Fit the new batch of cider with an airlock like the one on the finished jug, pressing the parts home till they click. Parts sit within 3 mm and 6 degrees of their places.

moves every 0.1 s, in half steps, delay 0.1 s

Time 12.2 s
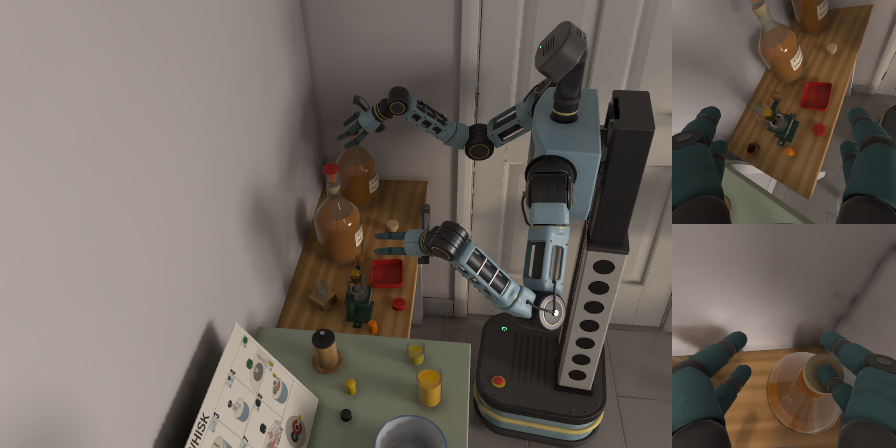C539 R483766686424560523527496596066t519459631i519541631m481541630r481458631e588776673 L517759538459562567591536522112t519566631i519434631m481434631r481566631e591779496

hold
R491528509m500501502
R495520506
R500506504m500502502
R506494501m500502502
R512482499m500502502e502498505
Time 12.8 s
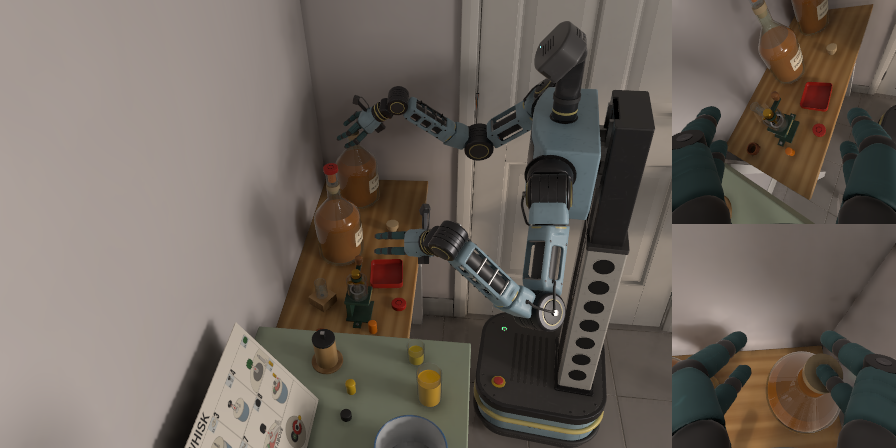C539 R483766687424561523527497596066t519459631i519541631m481541631r481458631e587776673 L516759538459562567591536522112t519566631i519434631m481434631r481566631e591779496

R517474497
R521466497
R521470497m500500499
hold
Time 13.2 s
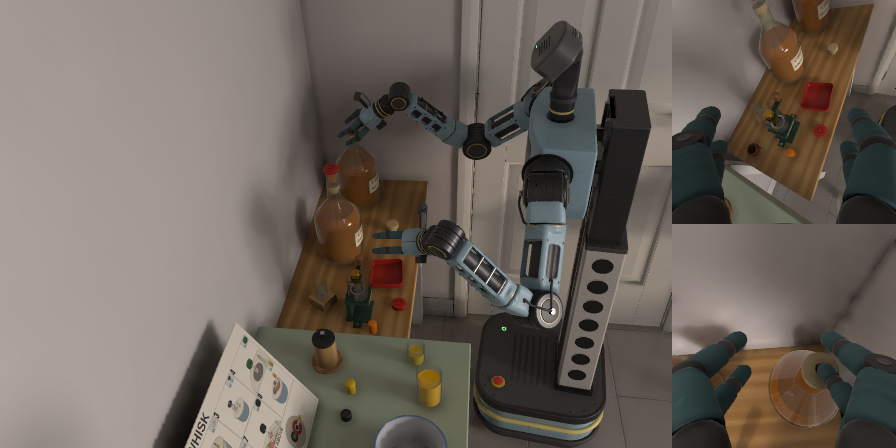C539 R485762686424561521526499596066t519459631i519541631m481543633r481458631e587775674 L516759539460562567591535522112t519566631i519434631m481434631r481566631e591779496

R506492501m500499498
hold
hold
hold
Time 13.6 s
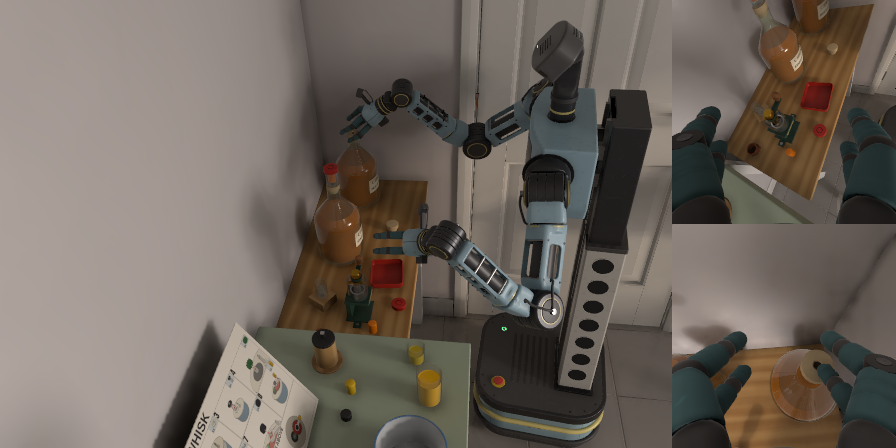C539 R486760686424561521526500596066t519459631i519541631m481541631r481458631e587775674 L516759539460562567591535522112t519566631i519434631m481434631r481566631e591779496

hold
R502494501 L504494502
R502482501e499482502 L504482502e500484500
R502468501e499466502 L504468502e500468500
R504454502e500452500 L502454501e500454500
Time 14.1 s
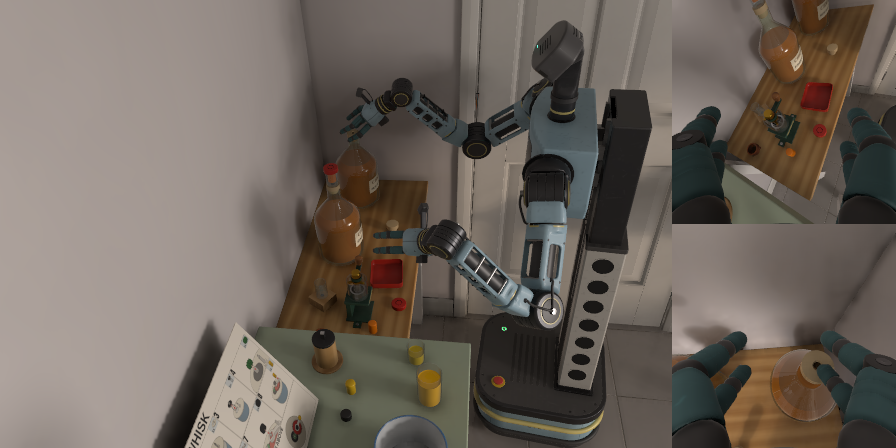C539 R486759686424561521526500596066t519459631i519541631m481541631r481458631e587773674 L516757539460562567591535522112t519566631i519434631m481434631r481566631e591777496

R504442502e498446499 L504442502e496446498
R504436502e496442500 L504436502e493442497
R502436501e496442500 L502436501e493442497
R502442501e497444501 L502442501e496444498
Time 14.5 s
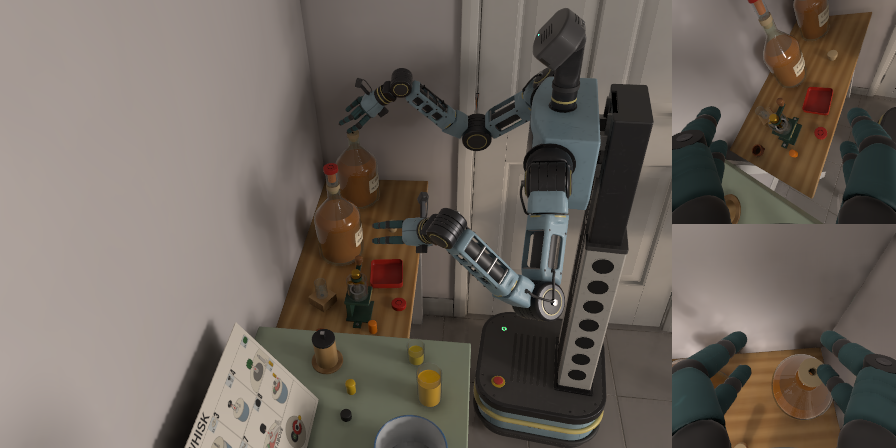C539 R486749686424561521526500596066t519459631i519541631m481541631r481458631e586763674 L516748539460562567591535522112t519566631i519434631m481434631r481566631e590768496

R504446502e498446499 L502444501e498444499
R504450502e500448500 L504448502e502446501
R504448502e500448500 L504446502e502446501
R504446502e500446500 L504446502e500446500
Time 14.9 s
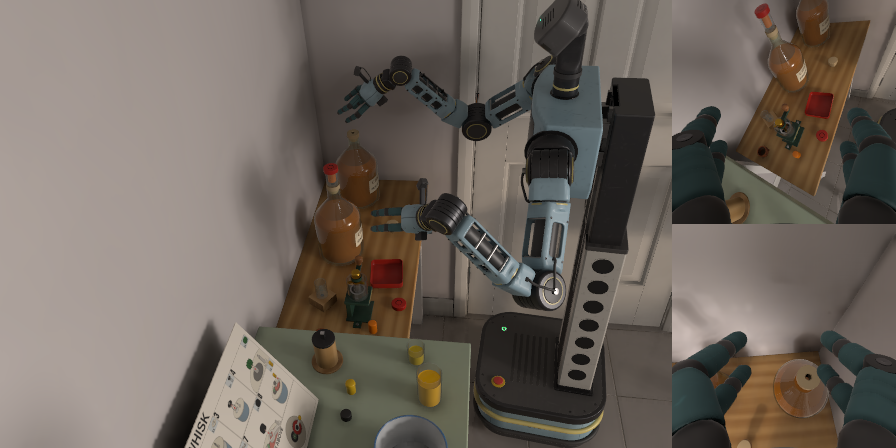C539 R486740686424561521526500596066t519459631i519541631m481541631r481458631e587754674 L516738539460562567591535522112t519566631i519434631m481434631r481566631e590758496

R504446502e498446499 L504444502e500446500
R504446502e498446499 L504446502e500446500
R502448501e500446500 L504446502e500448500
R502446501e500446500 L504446502e500446500
